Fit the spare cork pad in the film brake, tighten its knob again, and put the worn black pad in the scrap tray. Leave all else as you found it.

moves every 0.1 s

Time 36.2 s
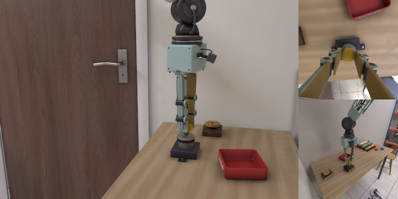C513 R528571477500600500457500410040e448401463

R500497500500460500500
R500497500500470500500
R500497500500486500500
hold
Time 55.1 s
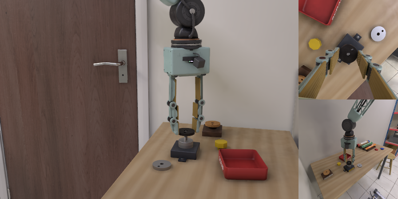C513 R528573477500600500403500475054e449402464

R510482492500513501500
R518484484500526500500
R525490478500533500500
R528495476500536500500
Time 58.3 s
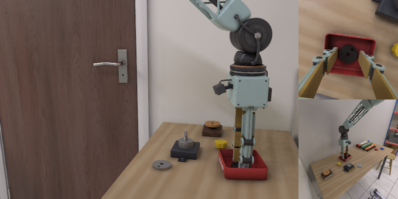C513 R564590447500600500508500600064e469435445

hold
R500484500
R500468503500498500510
R499463517500487500500
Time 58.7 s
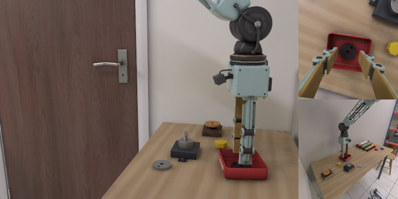C513 R564583448500600500507500600064e467430445

R498473534500474500500
R497484550499466501500
R496490558499463501500
R497497563500462501500
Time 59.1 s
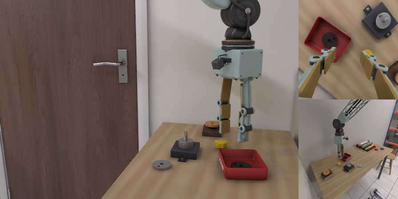C513 R562575470500600500455500589074e464425456

R497499564500461500500
R497500563501461500500
R496501563501460500500
R496501563501460500500
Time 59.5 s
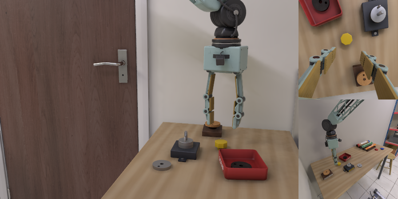C513 R560574497500600499413500549074e463428473

R496502563501461500500
R497504559501462500500
R498507552501463500500
R498509537501465500500
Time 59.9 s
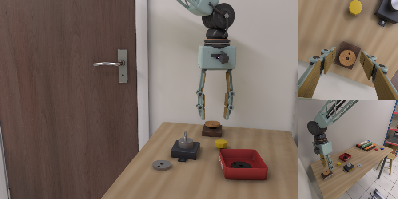C513 R558576521499600498400499494074e461434488

R499510522501470500500
R500505508502482500500
hold
R500500499
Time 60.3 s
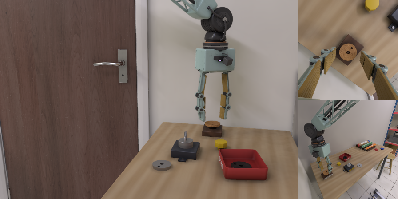C513 R558578524499600499404499472074e461437491

R500500500501500499500
hold
hold
R500507499
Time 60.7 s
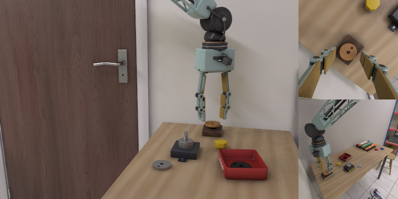C513 R558578525500600500404500472074e461436491

R500513499
R500515499
R500510500
R500505500
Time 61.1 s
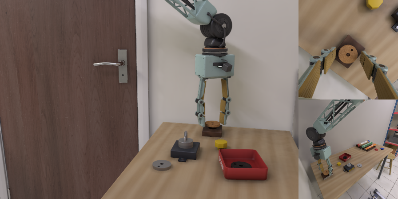C513 R558584524500600500404500472074e462439491

hold
hold
R500499500500500500477
hold
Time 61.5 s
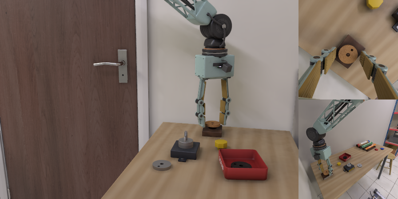C513 R558584524500600500404500472073e462439491

hold
hold
hold
hold
R500500500500500500496
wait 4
R500493500
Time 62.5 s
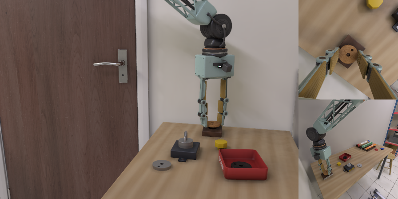C513 R558584524500600500404500472054e462439491

R499484498
R494471490
R487465480
R478468467500501501500
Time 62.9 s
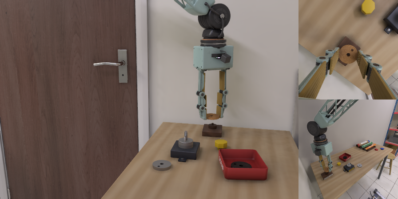C513 R557576522501600500404501472054e459428488

R472478457
R468490452
R467496451499501502500
R467500451
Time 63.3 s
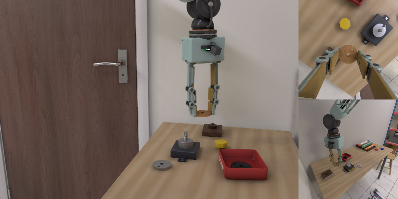C513 R545567503502600501404502473054e452410476

R468502451499501502500
R470504455
R474507460
R482509472498501502500
